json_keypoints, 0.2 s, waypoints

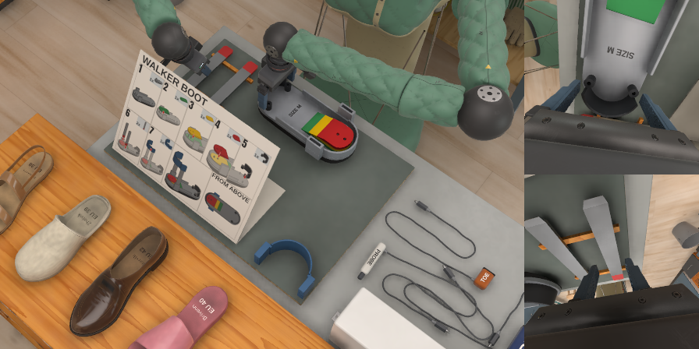R 604 -278 72, -42 7 -91, -15 -99 0, 48. L 566 -59 78, 0 -2 -100, 99 -15 0, 106. Camera 1565 444 1673, -42 -22 -88, -51 86 2
{"right": {"points": [654.1, -286.4, 180.9, 609.2, -245.1, 72.2, 599.0, -311.9, 72.0]}, "left": {"points": [566.7, -57.3, 197.6, 628.7, -68.7, 77.5, 503.9, -49.6, 77.7]}}

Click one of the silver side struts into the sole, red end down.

{"right": {"points": [653.9, -286.6, 180.9, 609.1, -245.3, 72.1, 598.9, -312.0, 72.0]}, "left": {"points": [568.0, -54.6, 203.7, 629.7, -65.9, 83.5, 504.9, -46.8, 83.9]}}
